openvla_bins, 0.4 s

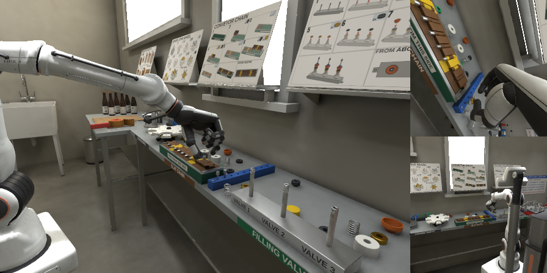R 20 71 756, 40 92 -6, 68 -25 69, 8, tips 24 45 155, 25 88 157, 9 62 105, -14 57 94, -30 56 84. Base. Camera 364, 1 -97 -25

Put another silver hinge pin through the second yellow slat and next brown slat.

139 134 125 117 96 101 15 128 128 128 128 128 128 128 128 128 128 128 128 128 128 128 128 128 128
